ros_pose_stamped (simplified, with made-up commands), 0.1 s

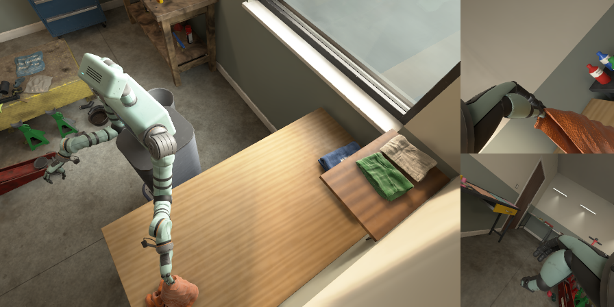R 498 -153 132, 39 22 -89, 92 -12 38, 43, tips 13 12 105, 18 67 105, 3 67 105. L 356 655 294, 27 51 -82, -39 -72 -58, 0, tips 13 -38 105, 19 -44 106, 2 -40 105. Base. Camera 231 814 1342, -36 -32 -88, -71 71 3
right_pose: {position: {x: 0.4979, y: -0.1534, z: 0.1323}, orientation: {x: 0.715, y: 0.660, z: 0.224, w: 0.055}}
right_gripper: {position: 0.0428}
right_thumb: {thumb_x: 0.0125, thumb_y: 0.0115, thumb_z: 0.1045}
right_index: {index_x: 0.0178, index_y: 0.0671, index_z: 0.1055}
right_middle: {middle_x: 0.0035, middle_y: 0.0667, middle_z: 0.1051}
left_pose: {position: {x: 0.3559, y: 0.6552, z: 0.2939}, orientation: {x: -0.924, y: 0.233, z: -0.074, w: 0.294}}
left_gripper: {position: 0.0000}
left_thumb: {thumb_x: 0.0129, thumb_y: -0.0383, thumb_z: 0.1049}
left_index: {index_x: 0.0185, index_y: -0.0441, index_z: 0.1061}
left_middle: {middle_x: 0.0017, middle_y: -0.0403, middle_z: 0.1050}
base: {forward: 0.0000, left: 0.0000, turn_left: 0.000}

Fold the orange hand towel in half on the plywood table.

right_pose: {position: {x: 0.4981, y: -0.1486, z: 0.1421}, orientation: {x: 0.719, y: 0.648, z: 0.249, w: 0.030}}
right_thumb: {thumb_x: 0.0126, thumb_y: 0.0112, thumb_z: 0.1048}
right_middle: {middle_x: 0.0035, middle_y: 0.0670, middle_z: 0.1050}
left_pose: {position: {x: 0.3561, y: 0.6366, z: 0.3273}, orientation: {x: -0.916, y: 0.240, z: -0.081, w: 0.310}}
left_thumb: {thumb_x: 0.0166, thumb_y: -0.0688, thumb_z: 0.0897}
left_index: {index_x: 0.0154, index_y: -0.0237, index_z: 0.0960}
left_middle: {middle_x: 0.0038, middle_y: -0.0326, middle_z: 0.1003}
base: {forward: 0.0002, left: 0.0000, turn_left: 0.000}
